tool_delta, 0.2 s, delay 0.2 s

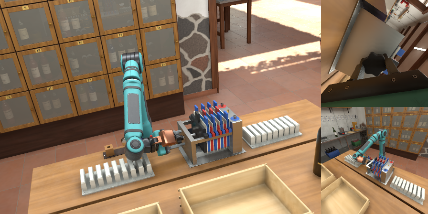R -4 832 1259, 92 10 37, -19 -72 66, 50. Base. Camera 1829, -5 46 88, 99 12 0

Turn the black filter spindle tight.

R499501500490500567490 B500500500
